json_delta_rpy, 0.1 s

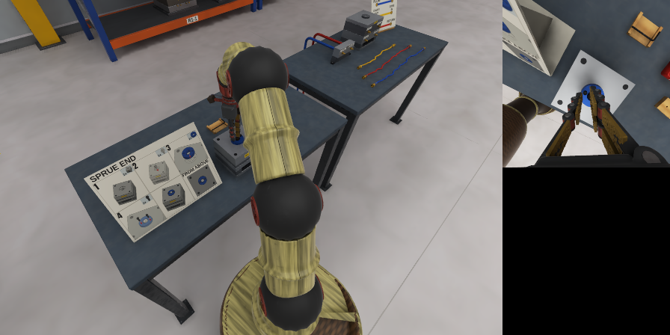R 578 -384 181, 0 -1 -100, 45 -89 1, 16. Camera 28 130 910, 41 -46 -79, -75 -66 0

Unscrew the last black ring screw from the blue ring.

{"arm": {"position": {"x": -0.7, "y": 0.4, "z": 0.1}, "rotation": {"roll": 0.0, "pitch": 0.0, "yaw": -6.7}}}
